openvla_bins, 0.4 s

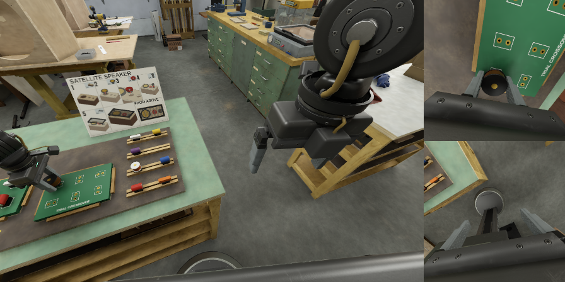R 136 41 285, 0 67 75, 100 -6 5, 110. L -581 152 574, 0 67 75, 34 70 -63, 46. Base. Camera 584, 0 -67 -75

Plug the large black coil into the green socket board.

128 128 128 128 128 128 255 128 136 136 128 128 128 83 128 128 128
